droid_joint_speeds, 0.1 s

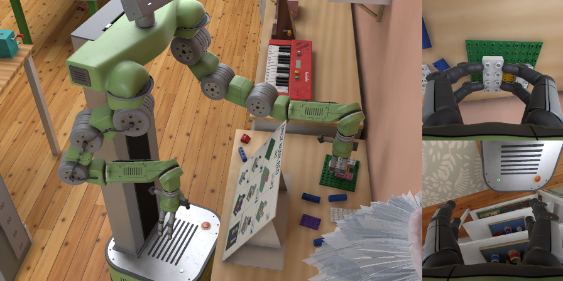R joints -22 -62 25 130 36 -112 -31, 159 -166 648, 0 0 -100, 0 100 0, 126, tips 18 -74 147, 18 74 147, -18 74 147, -18 -74 147. L joints -1 37 30 35 133 130 49, 653 193 769, -2 0 -100, -9 100 1, 26, tips 18 21 130, 18 -21 129, -18 -21 128, -18 21 129. Torso joints 572. Base. Camera 767 -1161 2109, -30 67 -68, 92 40 -2

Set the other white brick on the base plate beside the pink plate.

[-0.02, -0.01, 0.00, 0.01, -0.01, 0.01, 0.02, 0.00, 0.000, 0.000, 0.000, 0.000, 0.000, 0.000, 0.000, 0.000, 0.000, 0.000, 0.000, 0.000, -0.08, 0.57, -0.63, -0.28, 0.31, -0.53, 0.39, 0.91, 0.000, 0.000, 0.000, 0.000, 0.000, 0.000, 0.000, 0.000, 0.000, 0.000, 0.000, 0.000, 0.000, 0.000, 0.000, 0.00]
